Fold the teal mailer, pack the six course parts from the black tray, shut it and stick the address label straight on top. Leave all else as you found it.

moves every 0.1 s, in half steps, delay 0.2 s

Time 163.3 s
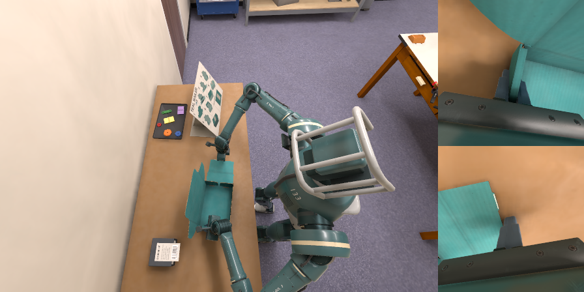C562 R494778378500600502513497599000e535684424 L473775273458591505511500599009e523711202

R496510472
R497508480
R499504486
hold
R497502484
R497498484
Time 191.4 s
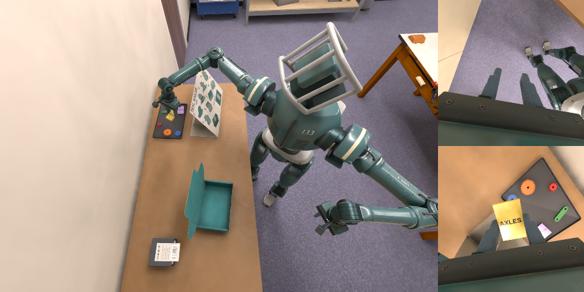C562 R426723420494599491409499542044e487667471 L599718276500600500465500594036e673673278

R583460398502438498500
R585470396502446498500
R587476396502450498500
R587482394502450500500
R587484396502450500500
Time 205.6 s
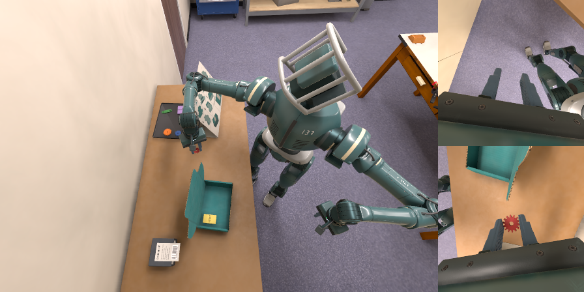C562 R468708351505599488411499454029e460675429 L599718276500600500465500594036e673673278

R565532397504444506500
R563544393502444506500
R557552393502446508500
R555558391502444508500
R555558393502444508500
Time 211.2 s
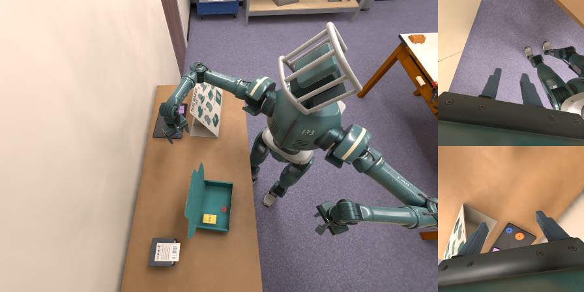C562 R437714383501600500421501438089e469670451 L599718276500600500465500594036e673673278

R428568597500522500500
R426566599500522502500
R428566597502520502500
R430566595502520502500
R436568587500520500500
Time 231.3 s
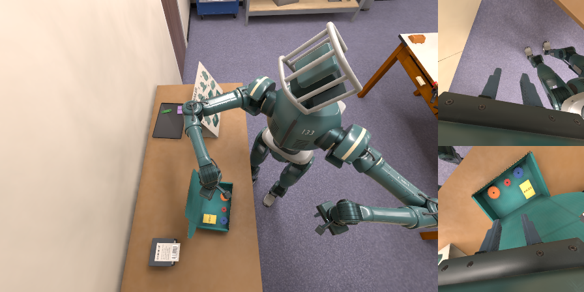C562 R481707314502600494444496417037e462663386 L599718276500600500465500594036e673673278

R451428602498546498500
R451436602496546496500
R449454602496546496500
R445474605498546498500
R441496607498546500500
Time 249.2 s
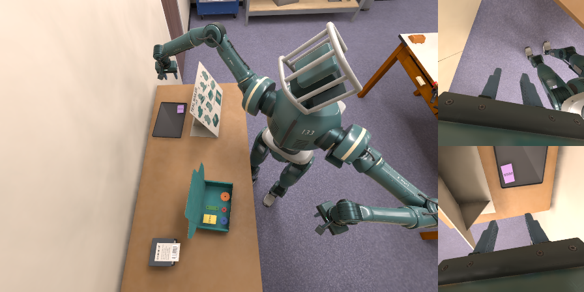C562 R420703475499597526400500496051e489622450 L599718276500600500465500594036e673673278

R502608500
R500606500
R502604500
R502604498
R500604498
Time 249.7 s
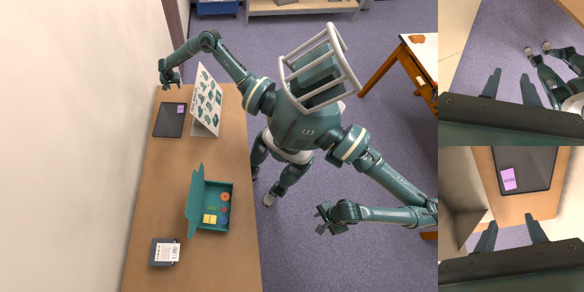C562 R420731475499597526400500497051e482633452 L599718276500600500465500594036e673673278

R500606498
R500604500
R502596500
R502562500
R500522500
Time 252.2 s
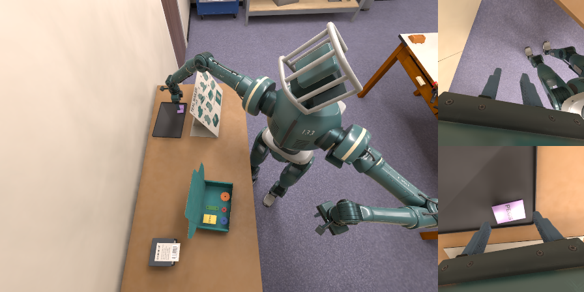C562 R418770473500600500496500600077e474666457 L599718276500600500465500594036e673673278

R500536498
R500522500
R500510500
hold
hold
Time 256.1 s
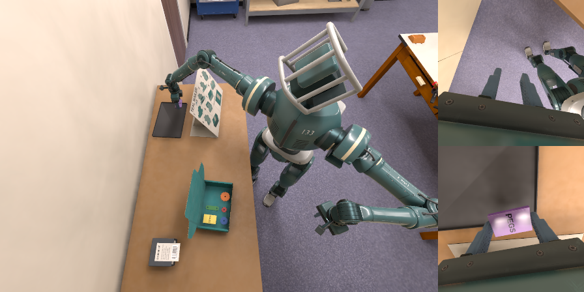C562 R418760473500600500496500600069e477661461 L599718276500600500465500594036e673673278

hold
R498500496500498500500e513512513
Re511514514
hold
Re504510508
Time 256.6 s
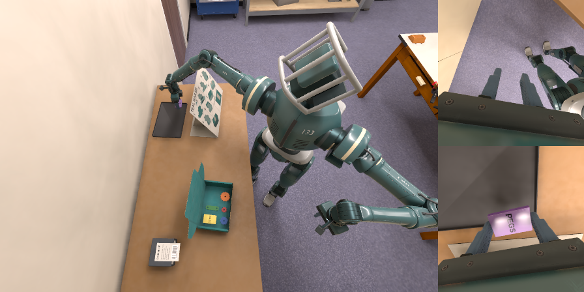C562 R418760473500600500496500600069e480664464 L599718276500600500465500594036e673673278

Re506512510
R498498498e511512512
Re510510510
hold
hold
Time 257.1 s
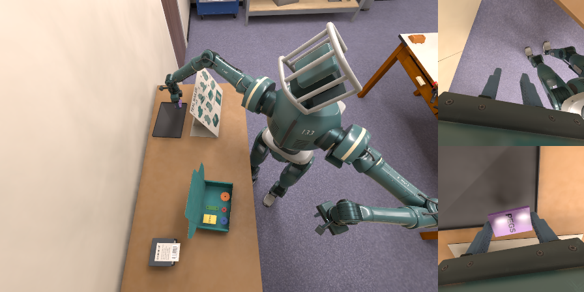C562 R418760473500600500496500600069e482667467 L599718276500600500465500594036e673673278

hold
R502448492e525484521
R505400480500496500500e546470536
R514380463500478500500
R525392443500456500500
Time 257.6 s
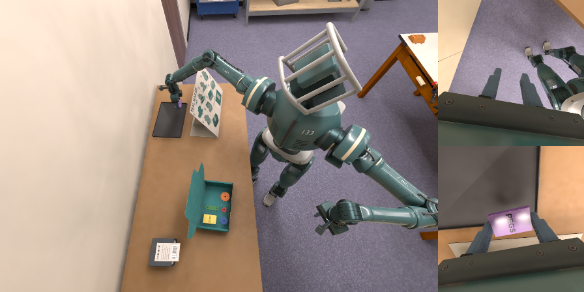C562 R418754472500600500495500600069e487664471 L599718276500600500465500594036e673673278

R531402423498444500500
R536408410498438498500
R538408404500436498500
R540410404500436498500e516488507
R540412404500438498500e506498504
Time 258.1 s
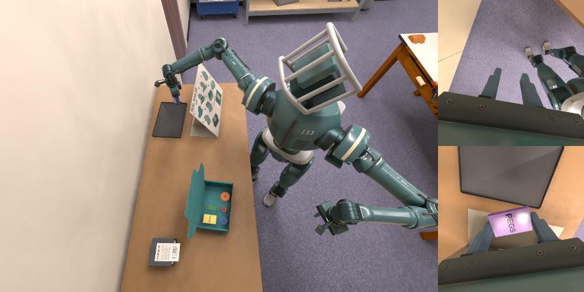C562 R426727454500600500454500589069e496655476 L599718276500600500465500594036e673673278

R540416402498438498500e496502498
R539428398498438498500e482508491
R543438392500436498500e469512483
R545450388500436500500e457522476
R549464384500436500500
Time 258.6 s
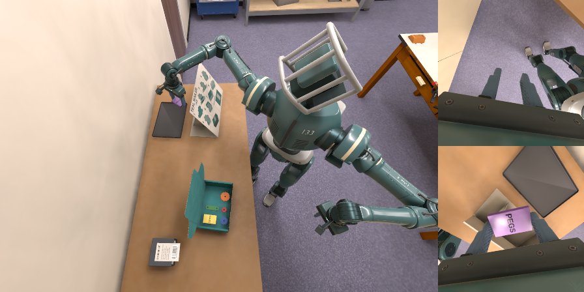C562 R436706429500600500414500551069e494656474 L599718276500600500465500594036e673673278

R549476380498438498500
R550486376500438498500
R552490374500438498500
R552492374498438500500
R552494374498438500500
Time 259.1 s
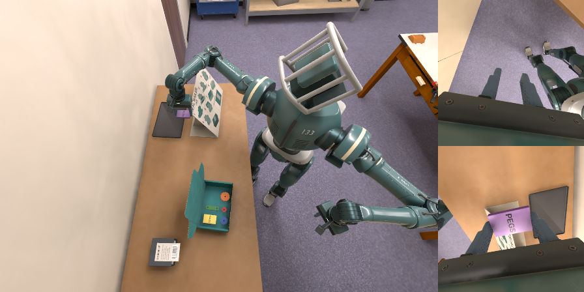C562 R448698398500600500400500496069e476666461 L599718276500600500465500594036e673673278

R552494376500438500500e432540375
R550496376500440500500e449510380
R550498376500438500500e460494378
R554504375498438500500e471484383
R552506376498438500500e481470387
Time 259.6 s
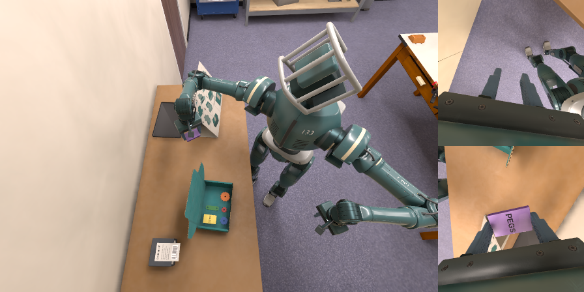C562 R462697365500600500418500443069e460674429 L599718276500600500465500594036e673672278

R550506376498438500500e493452390
R551510378498438500500e503444392
R547518386498440500500e511464395
R543526394498442498500
R532546420498458498500
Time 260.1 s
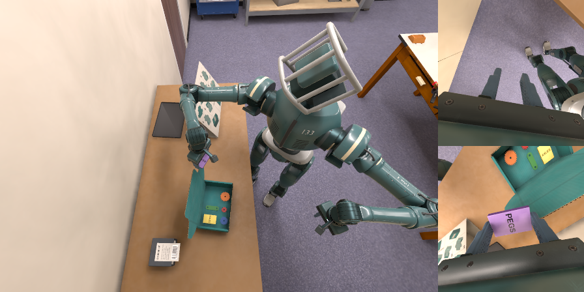C562 R475699333499600500461500408069e459664400 L599718276500600500465500594036e673673278

R520564447498476500500
R509582474
R504594490
R502600498500500498500
R502602502
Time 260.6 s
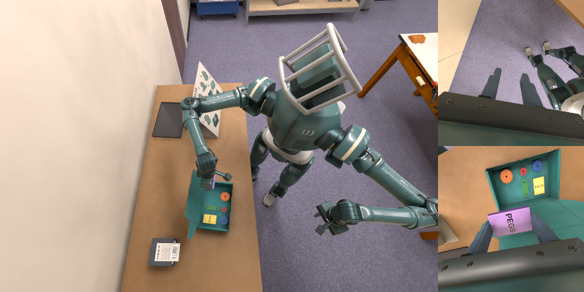C562 R481714317499600500487500401069e461671388 L599718276500600500465500594036e673673278

R500602502
R500600500
R500600500498500500500
R502602500
R500600500
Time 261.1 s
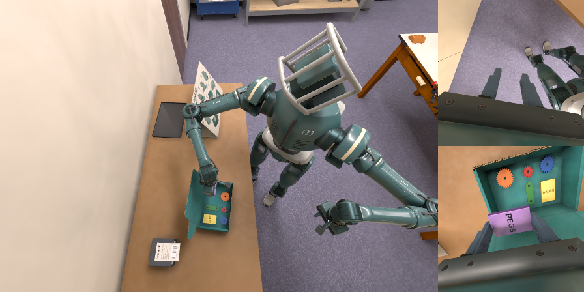C562 R481741317500600500487500401069e462683389 L599718276500600500465500594036e673673278

R502602500
R500598500
R502592500
R500572500
R500552500500500500514
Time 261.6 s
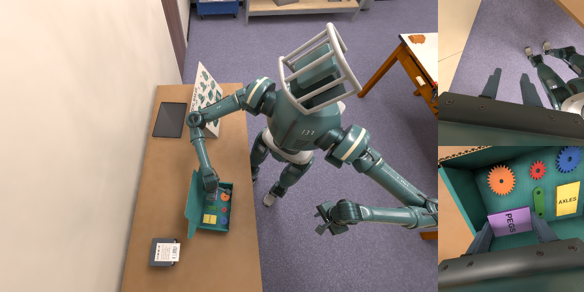C562 R481767317500600500487500401069e465695387 L599718276500600500465500594036e673673278

R500524500500500500510
hold
hold
R500498500
R498494500
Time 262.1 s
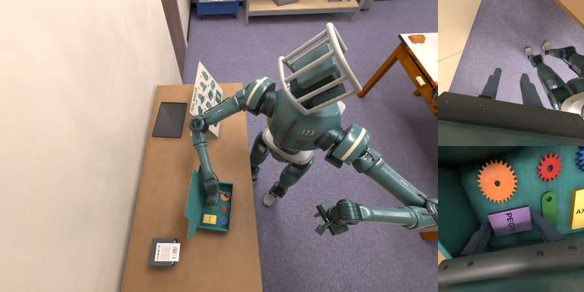C562 R481777317500600500487500401079e467698386 L599718276500600500465500594036e673673278

R500482500
R500442500
R500400498500500500521
R507384482
R516394463
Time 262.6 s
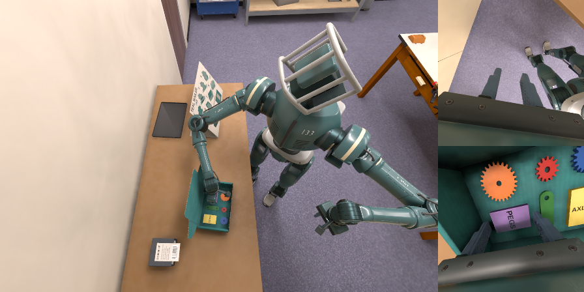C562 R481768317500600500487500401079e465693388 L599718276500600500465500594036e673673278

R529412437
R535428422500500500500
R528456445
R511484477
R500498498
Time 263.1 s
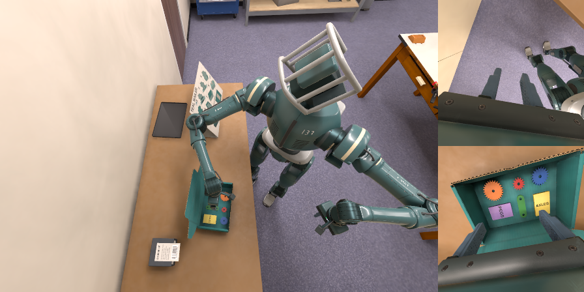C562 R487744303500600500487500401100e468685375 L599718276500600500465500594036e673673278

hold
R506496500 L494496502500504504510
R544478496 L469478517503528524500
R582456498500502498493 L440456535508552544500
R585440516495508488500 L424446543510566554500
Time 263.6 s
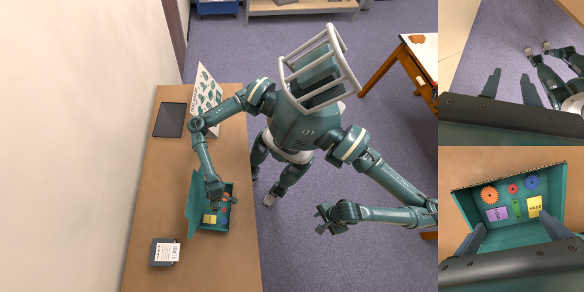C562 R491742302500600500487500401100e468684374 L596716278494600501473497596046e674673278

R562430539491516478493 L420444546511568558500
R529422565486524467500 L418442546509568558500
R510416584484530457493 L418442546509568558500
R498412594482532453500 L418442546511568558500e473506475
R496412596482532453493 L426448541510564554500
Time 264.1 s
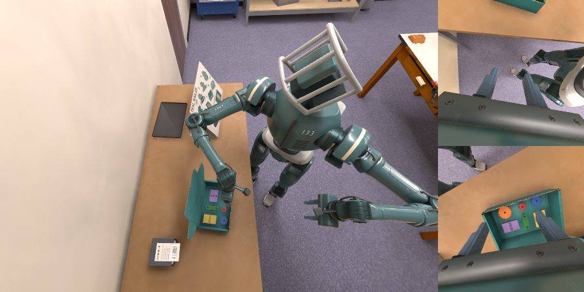C562 R505723314521597488471495405081e462682387 L576702289454585526537491593046e674672278

R496410596482532453500 L451466526506542536500
R496410596482532453493 L482488509503516516500
R496410596482532455500
R496414590482530457493 L502500500
R497446556489518472500
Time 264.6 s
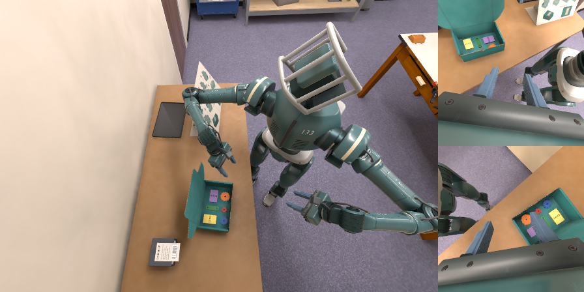C562 R504702336547581465445495416067e461678430 L566695295445569546564500577046e669674274

R497478520495506488493
R500498500500500496500
R500502498502500498493
hold
hold
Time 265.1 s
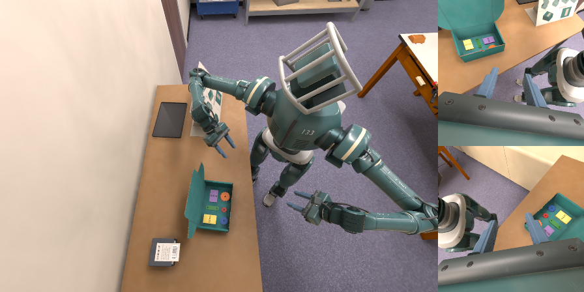C562 R504693346555569454436499423048e465675443 L566695295445569546564500577046e669674274

hold
B500502497
B501505493
B502508488
B503512483
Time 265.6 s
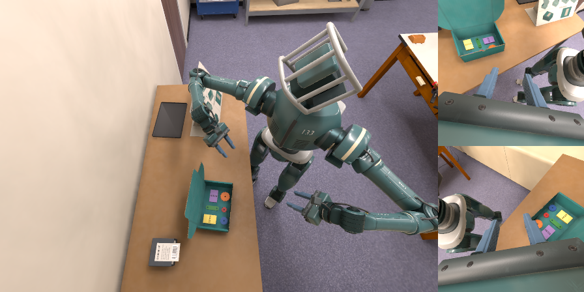C562 R504693346555570454436500423046e466675443 L565695295445569546564500577046e668674273

B504515478
B505519473
B505521469
B506524465
B507527460
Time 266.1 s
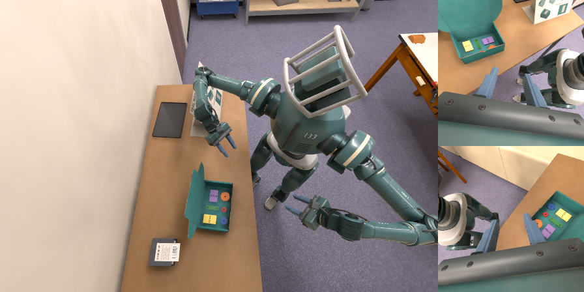C562 R506693346551570450430500429046e477675446 L563695290449569550570500571046e664674259

B507529457
B508531453
B509534450
B509536448
B510537445
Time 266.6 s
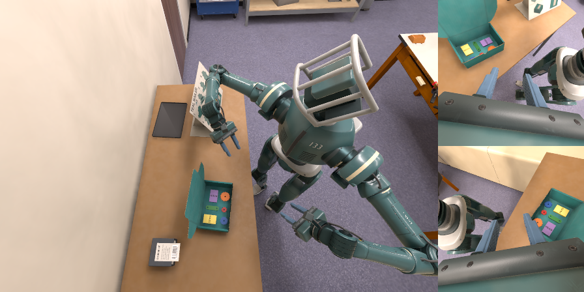C562 R510693347543570442420500440046e497675450 L558695283457569558580500560046e652674236

B510538443
R498500501 B511539442
B511540441
B511540441
B511540441
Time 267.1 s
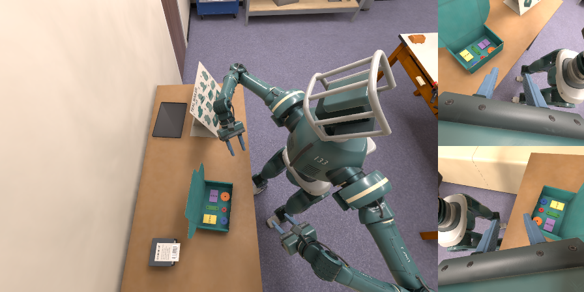C562 R515693346529570434408500460046e524675450 L548695272471569566592500540046e631674208

B511539442
B510539442
B510538443
B510537444
B510536447
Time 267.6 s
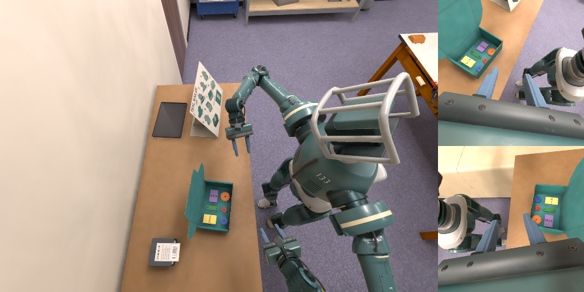C562 R520693344516570430402500478046e551675444 L537695266484569570598500522046e604674184

B509535449
B508532452
B508530455
B507528459
B506526463
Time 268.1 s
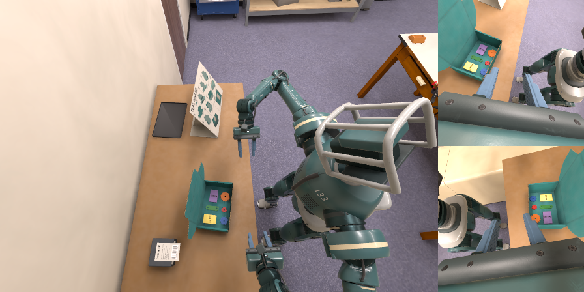C562 R524693341502570428400500497046e572675434 L527695261498569572600500503046e577674170

B505523467
B505519471
B504516476
B503513481
B502509486
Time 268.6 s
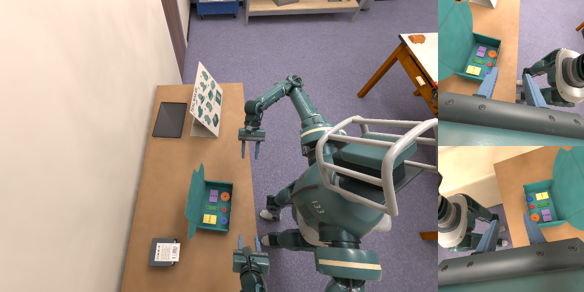C562 R526693339493570429400500509046e585675426 L519695259507569572600500491046e559674163

B501506491
hold
hold
hold
hold
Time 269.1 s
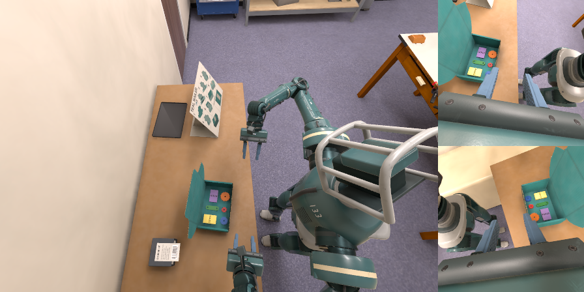C562 R527693339491570429401500513046e588675423 L517695259509569571599500487046e555674161

hold
E501500
E515500
E542499
E577499
E609498
